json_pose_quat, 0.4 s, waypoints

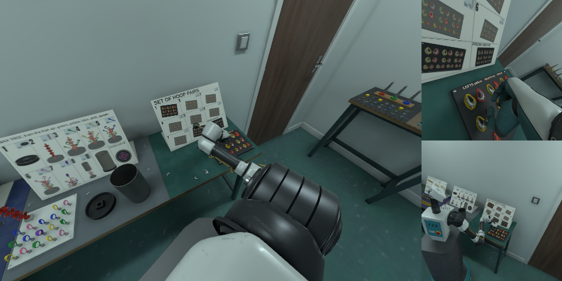R 373 -505 44, 0 0 -100, 21 -98 0, 4, tips 17 33 106, 18 61 108, 6 43 74, -10 40 66, -22 39 59. Base. Head -48 47. Camera 47 -65 664, 45 -51 -74, -75 -66 0
{"arm": {"position": [0.373, -0.505, 0.044], "rotation": [0.001, 0.995, 0.104, -0.002], "gripper": 0.004, "thumb": [0.017, 0.033, 0.106], "index": [0.018, 0.061, 0.108], "middle": [0.006, 0.043, 0.074], "ring": [-0.010, 0.040, 0.066], "little": [-0.022, 0.039, 0.059]}, "base": [0.000, 0.000, 0.000], "head": [-0.846, 0.819]}

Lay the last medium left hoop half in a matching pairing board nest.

{"arm": {"position": [0.413, -0.431, 0.045], "rotation": [0.000, 0.945, 0.328, 0.003], "gripper": 0.005, "thumb": [0.018, 0.033, 0.106]}}
